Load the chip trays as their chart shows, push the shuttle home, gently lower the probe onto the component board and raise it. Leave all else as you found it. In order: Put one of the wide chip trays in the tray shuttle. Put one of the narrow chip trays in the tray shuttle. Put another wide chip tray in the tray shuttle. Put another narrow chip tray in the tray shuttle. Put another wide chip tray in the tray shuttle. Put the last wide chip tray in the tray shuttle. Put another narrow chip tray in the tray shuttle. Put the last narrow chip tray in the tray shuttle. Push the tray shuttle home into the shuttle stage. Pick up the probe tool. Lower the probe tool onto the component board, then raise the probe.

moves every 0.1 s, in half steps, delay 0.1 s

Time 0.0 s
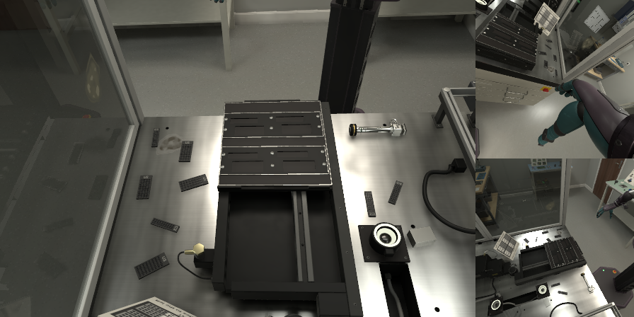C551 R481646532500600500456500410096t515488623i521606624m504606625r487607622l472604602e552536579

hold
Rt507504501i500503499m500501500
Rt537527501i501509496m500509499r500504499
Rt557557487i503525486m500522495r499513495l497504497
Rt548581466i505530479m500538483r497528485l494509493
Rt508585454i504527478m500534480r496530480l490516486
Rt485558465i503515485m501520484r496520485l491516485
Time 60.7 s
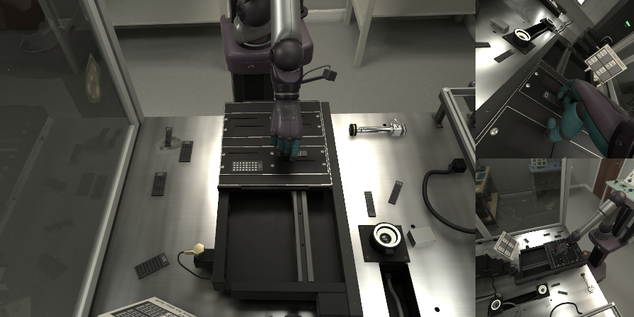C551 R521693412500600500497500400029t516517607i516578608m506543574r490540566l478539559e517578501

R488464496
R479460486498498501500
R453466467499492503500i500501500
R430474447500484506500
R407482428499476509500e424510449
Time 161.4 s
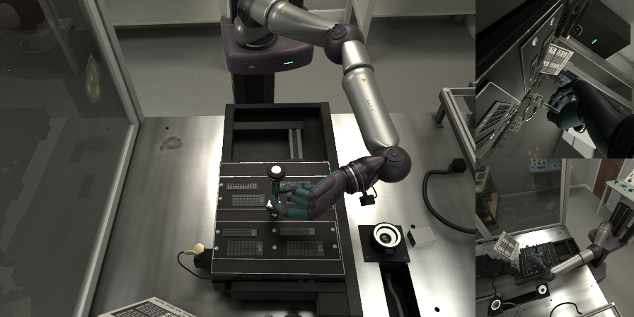C551 R510672363407516533466500406010t516534624i523560625m507560626r490543556l478542551e554648459

R497500503
R497504503
R497506503
R499508503
R498508501
R498506501
R496506501
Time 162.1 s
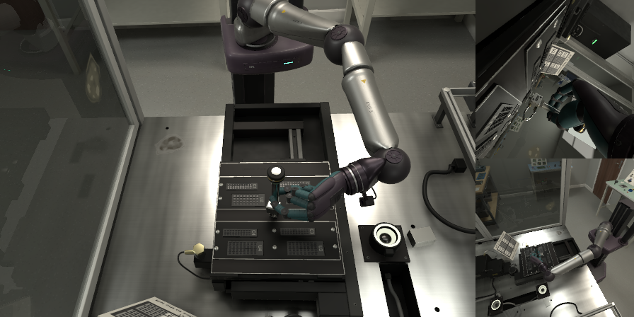C551 R510673363407516533466500406010t516534624i523560625m507560626r490543556l478542551e555649459

R497504503
R497504503
R499504503
R499504503
R499504503
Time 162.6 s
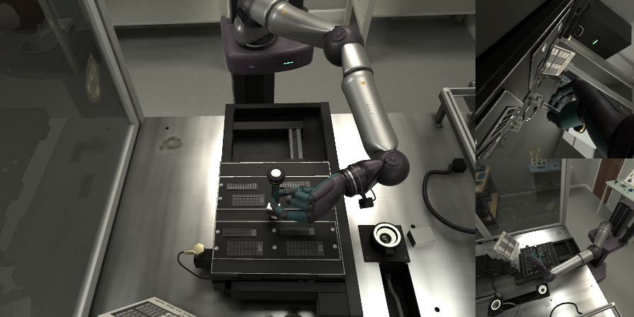C551 R510675363407516533466500406010t516534624i523560625m507560626r490543556l478542551e555649459

R497504503
R497504503
R497506503
hold
R497498503
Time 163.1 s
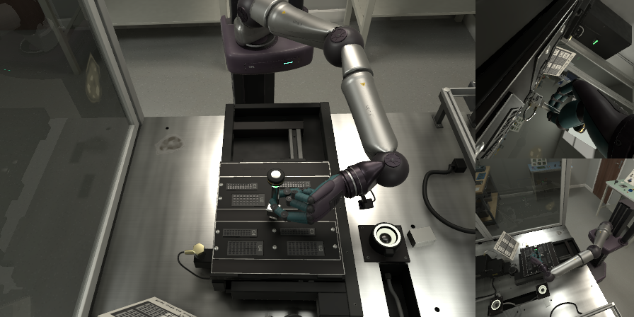C551 R510675363407516533466500406010t516534624i523560625m507560626r490543556l478542551e555650459

Ri499491497m499490495
hold
R499496503
hold
hold
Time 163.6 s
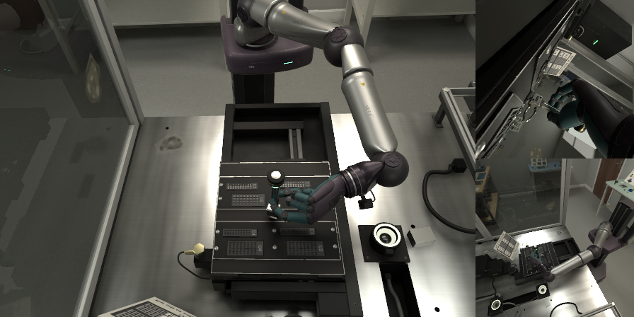C551 R510676363407516533466500406010t515534624i524560625m507560626r490543556l478542551e555650459

R497480503
R497458503
R497430503
R500410506
R515412520499500496500
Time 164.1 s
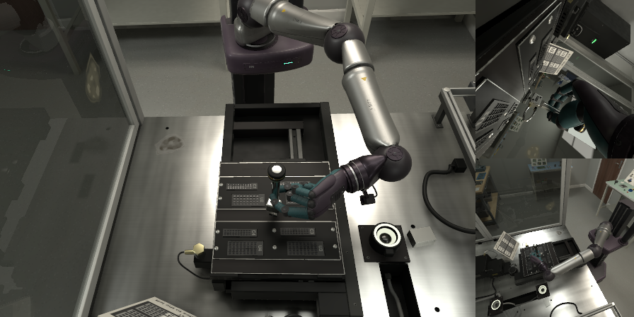C551 R510669363407516533466500406010t515534624i524560625m507560626r490543556l478542551e555647459

R534424539497498492500
R559452565495498485500
R578478582492496477500
R588496593490494470500
R590504599488494464500
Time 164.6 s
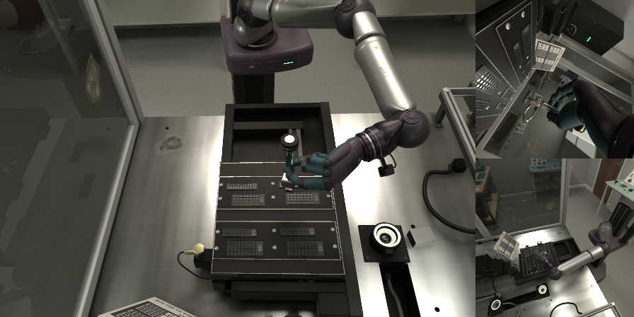C551 R517659371408522532468500405010t515534624i524560625m507560626r490543556l478542551e561635468

R590506601487492460500
R590508601488492458500
R590508601487492454500
R590508601486492452500
R588508601487492447500e500424614
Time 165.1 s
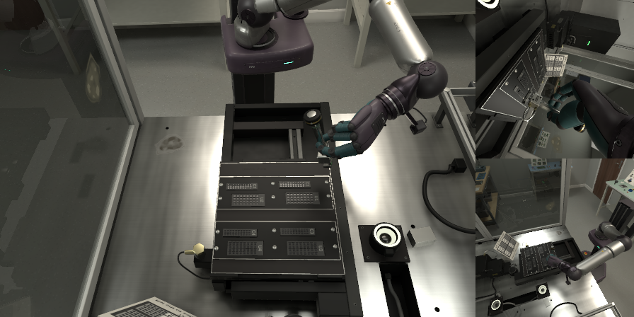C551 R537661391417551523473500404010t515534624i524560625m507560626r490543556l478542551e569620490

R588508601487490447500
R586508600488490445500
R586508600488490445500
R586508600489490442500
R586510600490490444500
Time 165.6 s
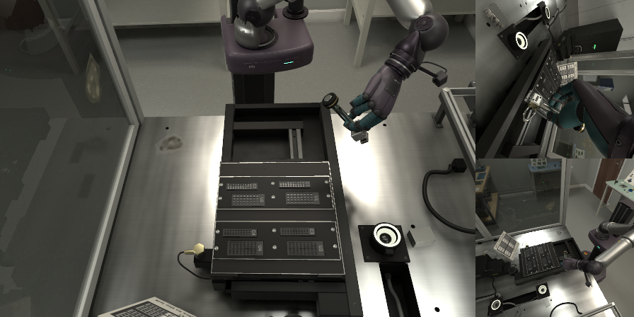C551 R556664410439579512480500402010t515534624i524560625m507560626r490543556l478542551e567605513

R585518598492490444500
R583526597493490446500
R580538594493490446500
R574552591493490447500
R568568583494490449500
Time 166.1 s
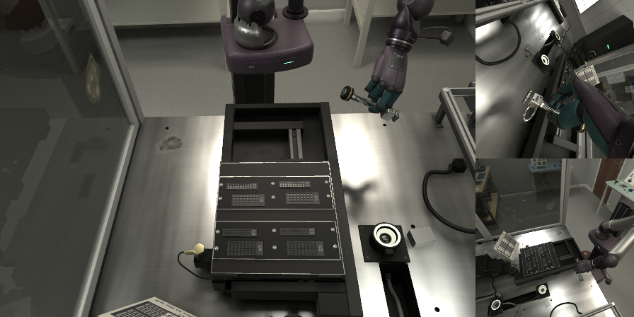C551 R574670428472596503487500401010t515534624i524560625m507560626r490543556l478542551e557593530

R561582575495492453500
R550596561496492457500
R537604549498492461500
R524604534499494465500
R512598523499496471500
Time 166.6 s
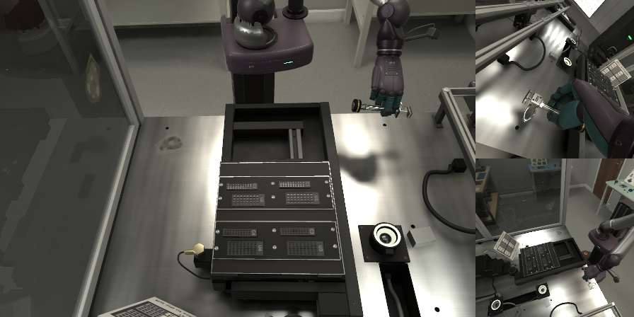C551 R586688441502600500493500400010t515534624i524560625m507560626r490543556l478542551e553590538

R504586513499496477500
R500574506499496484500
R497558503499498490500
R496544501
R498530501
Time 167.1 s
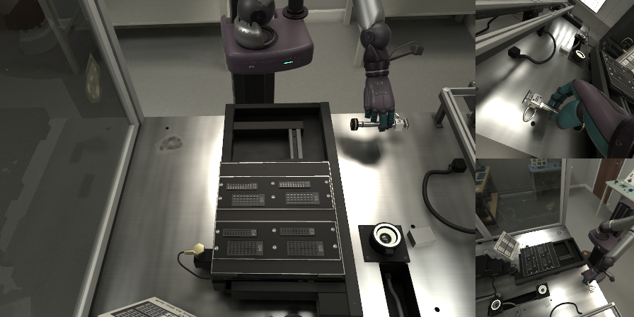C551 R588703443514599499495500400010t515534624i524560625m507560626r490543556l478542551e557593533

R499520503
R498512501
R498508501
Rt502519493
hold
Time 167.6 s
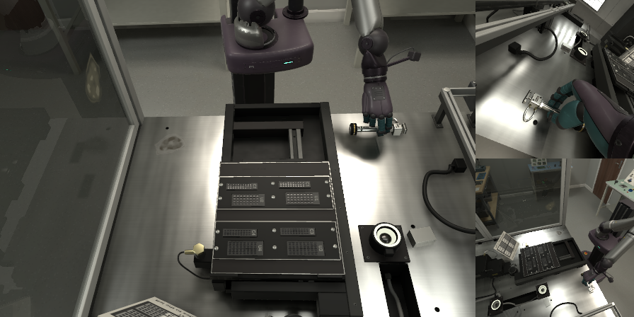C551 R588708443515599499495500400010t515534624i524560625m507560626r490543556l478542551e560595531

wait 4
R498498501
hold
hold
Rt501510497i499496499m499495498
R498498501t500499500i500499500m500499500
Rt500498500i500502500m500502500
Rt500496500i500504500m500504500
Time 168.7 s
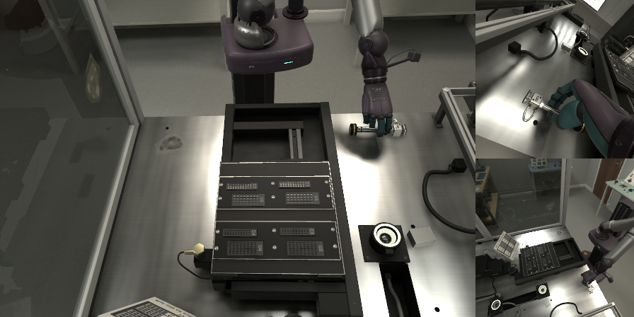C551 R588708443515599499495500400013t516532625i524560626m507560626r490543556l478542551e560596531

Rt500491499i500511499m500511499r500499502l500499501
Rt500482499i500518499m500518499r500500504l501497503
Rt500485500i500514500r500499504l500499503
Rt500491500r500497504l500500504
Rt500498500r500498504l500499505
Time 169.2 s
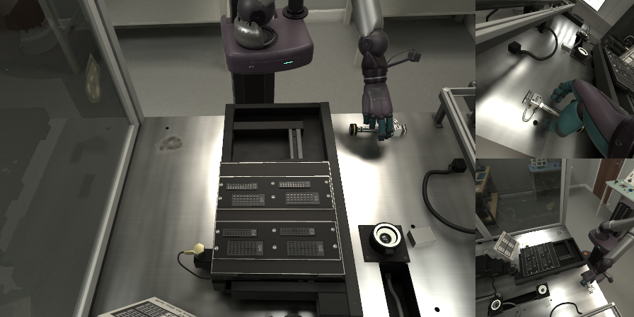C551 R588708443515599499495500400048t515515624i524578625m507579625r490542560l478540554e560595531

Rr500498503l500500503
Rr500500502l500500502
Rm500499500r500500502l501500502
Rl501499502
Rr500500502e495494491
hold
Re488490483
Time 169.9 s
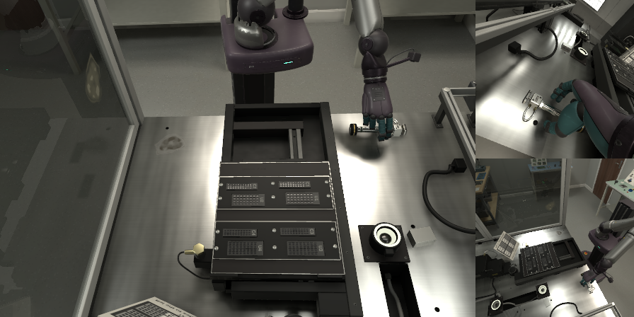C551 R588708443515599499495500400050t515514624i524579625m507579625r490540566l479539559e560595531

hold
Re487488481
hold
R496486501
R492470503
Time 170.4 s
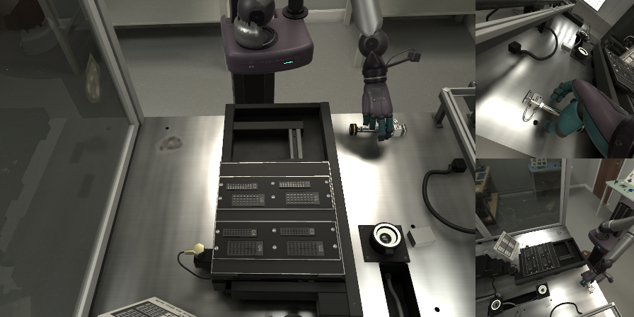C551 R588708443515599499495500400050t515514624i524579625m507579625r490540566l479539560e558593528

R491444503e450464502
R488422502e430452506
R488400502e412444508
R490384501e402442509
R492382503e401446507
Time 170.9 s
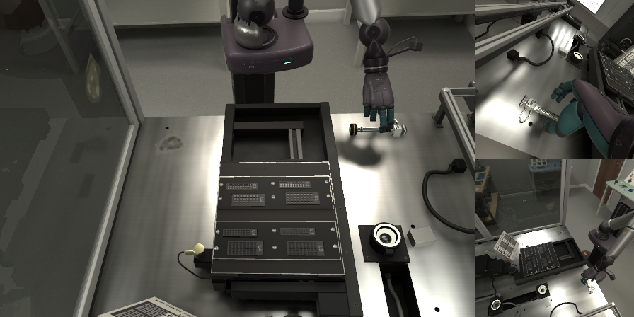C551 R587698443515599499495500400050t515514624i524579625m507579625r490540566l479539560e548586528

R494388502e406456502
R496404501
R497418499
R498434501
R498450501
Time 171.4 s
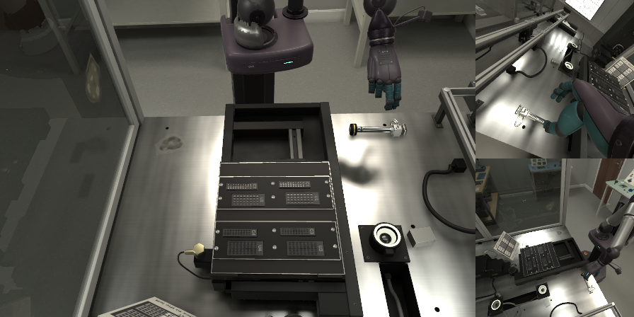C551 R586677443515599499495500400050t515514624i524579625m507579625r490540566l479539560e530578529

R498468501
hold
hold
hold
hold
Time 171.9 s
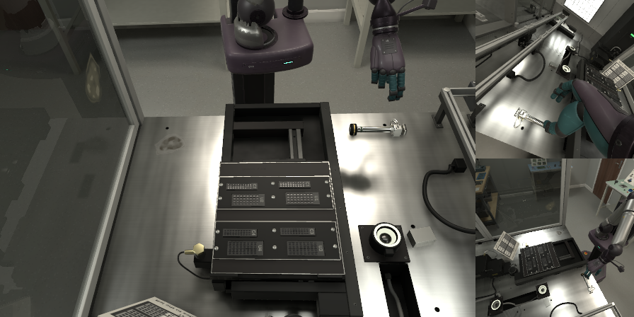C551 R586671443515599499495500400050t515514624i524579625m507579625r490540566l479539560e526576529

hold
hold
hold
hold
hold
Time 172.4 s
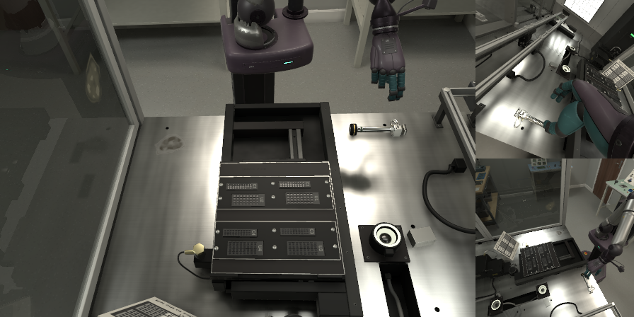C551 R586671443515599499495500400050t515514624i524579625m507579625r490540566l479539560e526576529

hold
hold
hold
hold
hold
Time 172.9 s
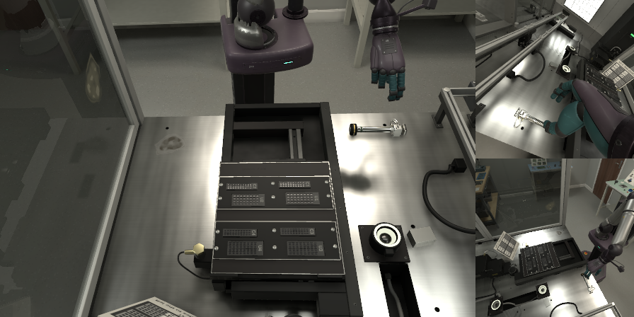C551 R586671443515599499495500400050t515514624i524579625m507579625r490540566l479539560e526576529

done
